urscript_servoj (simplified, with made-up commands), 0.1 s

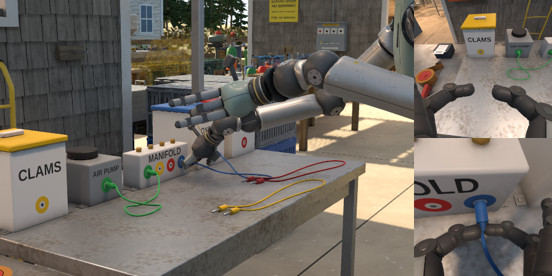R joints 41 19 -52 65 5 -68 149, 759 -249 840, 60 -39 -70, -40 -90 15, 0, tips 0 -10 125, 23 85 142, 0 8 128, -23 89 140. L joints -21 59 26 126 -36 -21 156, 576 388 1100, 90 -20 -39, -27 -95 -14, 22, tips 0 21 129, 23 -99 132, 0 -19 131, -23 -100 131. Torso joints 787. Base. Camera 262 1672 1286, 22 -96 -17, -98 -22 0
right: servoj([0.7128, 0.3401, -0.9054, 1.1394, 0.0942, -1.1829, 2.5972])
right: rq_move(254)
right: set_thumb([0.000, -0.010, 0.125])
right: set_index([0.023, 0.085, 0.142])
right: set_middle([0.000, 0.008, 0.128])
right: set_ring([-0.023, 0.089, 0.140])
left: servoj([-0.3582, 1.0315, 0.4500, 2.2046, -0.6353, -0.3745, 2.7157])
left: rq_move(211)
left: set_thumb([0.000, 0.021, 0.129])
left: set_index([0.023, -0.099, 0.132])
left: set_middle([0.000, -0.019, 0.131])
left: set_ring([-0.023, -0.100, 0.131])
set_torso([0.787])
set_base([0.000, 0.000, 0.0000])

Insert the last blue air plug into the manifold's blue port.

right: servoj([0.7023, 0.3525, -0.9030, 1.1778, 0.1071, -1.2074, 2.5959])
right: rq_move(255)
right: set_thumb([0.000, 0.008, 0.114])
right: set_index([0.023, 0.083, 0.143])
right: set_middle([0.000, -0.022, 0.104])
right: set_ring([-0.023, 0.088, 0.140])
left: servoj([-0.3650, 1.0273, 0.4588, 2.2085, -0.6370, -0.3732, 2.7142])
left: set_index([0.023, -0.103, 0.128])
left: set_ring([-0.023, -0.103, 0.129])
set_base([0.001, 0.000, 0.0000])
